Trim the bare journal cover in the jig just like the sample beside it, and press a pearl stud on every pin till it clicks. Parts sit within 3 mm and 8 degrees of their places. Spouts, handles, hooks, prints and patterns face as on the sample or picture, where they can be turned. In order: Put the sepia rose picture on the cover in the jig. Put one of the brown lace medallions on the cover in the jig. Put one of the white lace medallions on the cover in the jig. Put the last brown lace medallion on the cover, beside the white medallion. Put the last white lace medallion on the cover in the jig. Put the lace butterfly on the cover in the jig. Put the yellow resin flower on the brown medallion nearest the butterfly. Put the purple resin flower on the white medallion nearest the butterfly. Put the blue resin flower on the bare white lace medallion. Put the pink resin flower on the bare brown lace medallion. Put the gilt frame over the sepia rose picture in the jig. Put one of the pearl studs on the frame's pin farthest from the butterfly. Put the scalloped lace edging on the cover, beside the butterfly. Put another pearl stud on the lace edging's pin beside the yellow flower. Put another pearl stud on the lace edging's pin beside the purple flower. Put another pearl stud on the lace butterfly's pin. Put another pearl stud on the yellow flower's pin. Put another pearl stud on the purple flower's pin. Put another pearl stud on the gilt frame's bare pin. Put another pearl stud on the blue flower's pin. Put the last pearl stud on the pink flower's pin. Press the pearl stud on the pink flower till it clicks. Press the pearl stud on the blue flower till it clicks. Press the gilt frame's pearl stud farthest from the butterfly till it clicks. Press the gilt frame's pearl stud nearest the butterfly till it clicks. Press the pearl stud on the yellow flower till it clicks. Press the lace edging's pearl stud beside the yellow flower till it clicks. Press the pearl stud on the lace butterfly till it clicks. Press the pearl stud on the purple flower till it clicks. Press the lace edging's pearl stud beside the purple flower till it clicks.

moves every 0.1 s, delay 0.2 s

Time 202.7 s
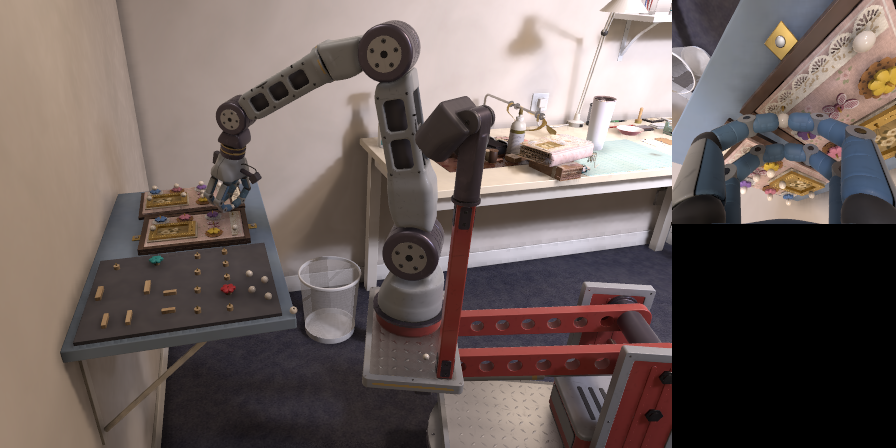C527 R432635540478597513448500415008t519488630i518512630m482506630r482494629e528536505

R500505500
R500504500
R500504500
R500504500
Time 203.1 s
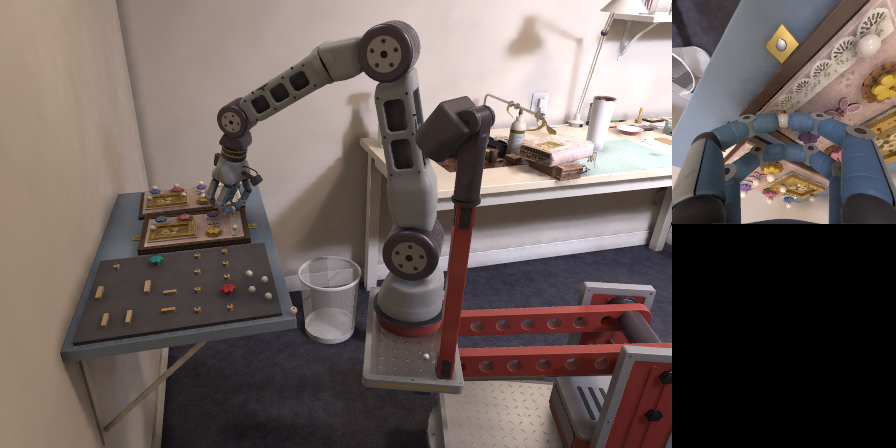C527 R433636540478597513448500415008t519488630i518512630m482506630r482494629e528536505

R500504500
R500504500
R500503500
hold
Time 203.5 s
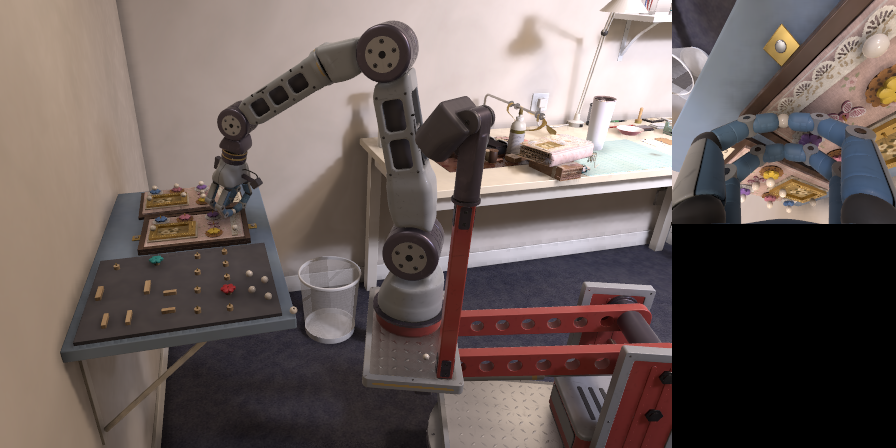C527 R433638540478597513448500415008t519488630i518512630m482506630r482494629e527536505

hold
R500501500t500504498i500494497m500495497r500505497
Rt500500501i500499500m500499500r500501500
Rt500499500i500501500m500501500r500499500
R500501500
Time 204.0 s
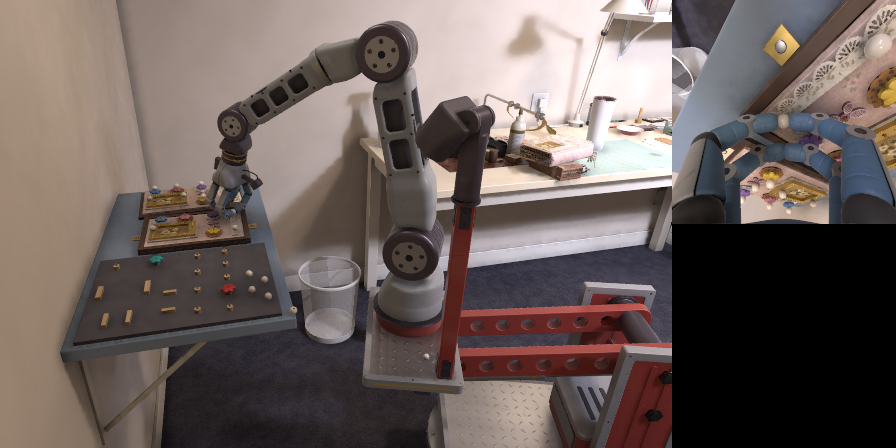C527 R433638540478597513448500415008t519488630i518512630m482506630r482494630e527536505

Rt500499500m500501500r500499500
Rt500499500i500501500m500501500r500499500
Rt500495500i500505500m500505500r500495500
R500500500t500494500i500506500m500508500r500492500
R500499500t500496500
R500497500t500499501i500501501
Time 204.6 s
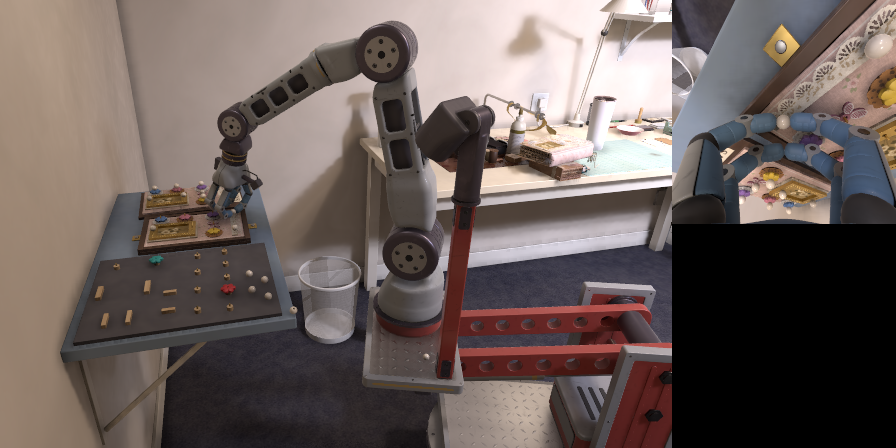C527 R433639540478597513448500415014t519485630i518515630m482509630r482491630e527536505

R500492500t500502501i500498501m500503501r500498501
R500486499
R503483491500497501500t500502500m500501500r500499500
R506484480500492500500
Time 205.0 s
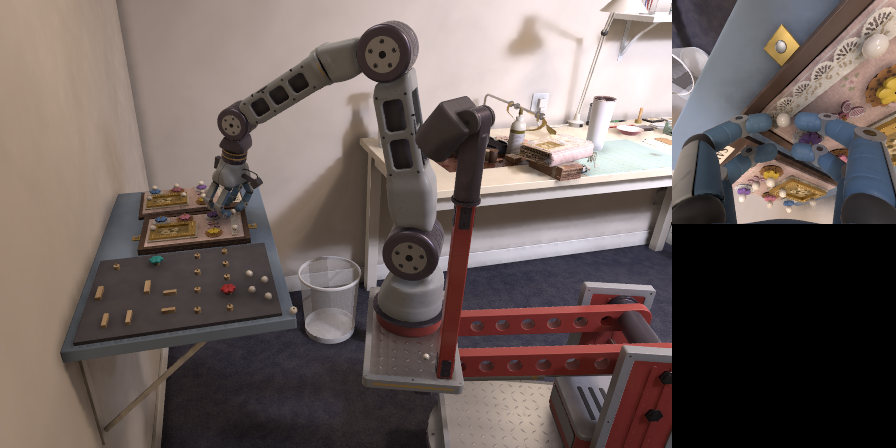C527 R433637540478597513448500415021t519482631i518518631m482516630r482485630e527536505

R510489465500488500500
R513496454500486500500
R515499449500485500500
R515500449500485500500
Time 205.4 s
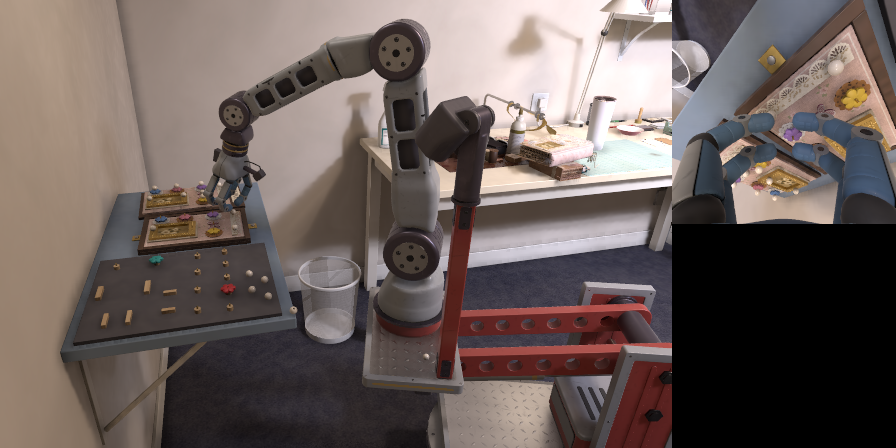C527 R435631532477597511457500410017t519483631i518517631m482516630r482484630e534535502

R515500449499484500500
R515500449499484500500
R515500449499484500500
R515500449499484499500
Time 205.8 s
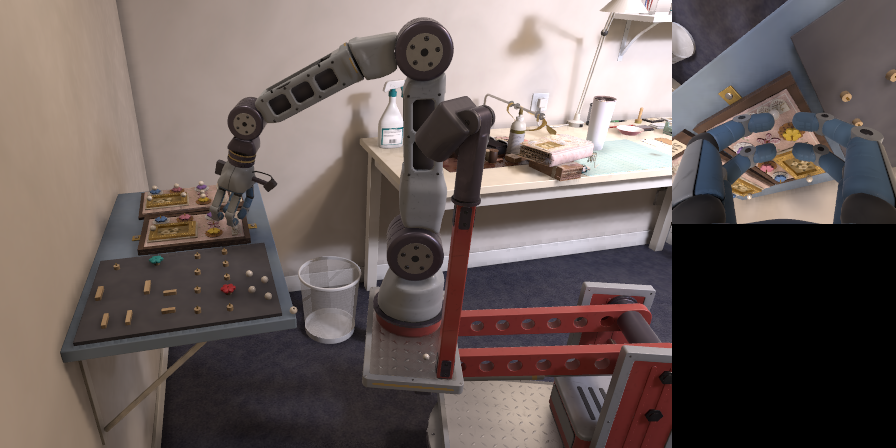C527 R441631510474596507478501402017t519483631i518516631m482516630r482484630e544534499

R515500449499484499500
R514500450499485500500
R514501452499486500500
R513503456500486500500
